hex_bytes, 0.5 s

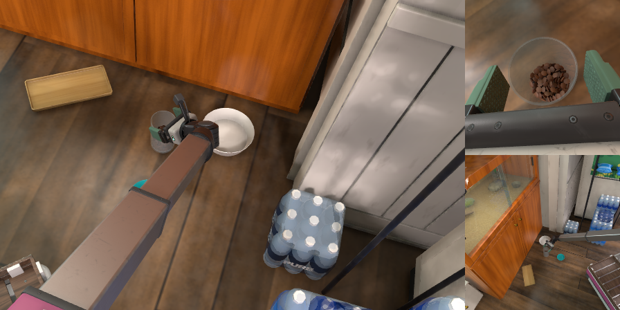R -23 1347 907, -65 54 54, 65 1 76, 94. Camera 1478, 12 85 51, 99 -14 0

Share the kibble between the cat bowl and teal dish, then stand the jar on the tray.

7598088C8800800800000
